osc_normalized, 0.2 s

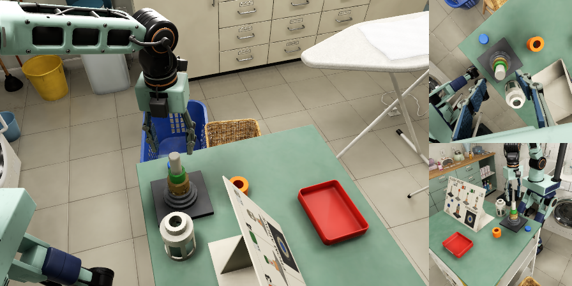R 466 219 1077, 0 0 -100, 100 -9 0, 70. Camera 588 -320 1652, -3 69 -73, 100 2 -2

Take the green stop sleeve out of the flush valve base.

[0.003, 0.005, -0.064, 0.000, 0.000, 0.000, -0.02]
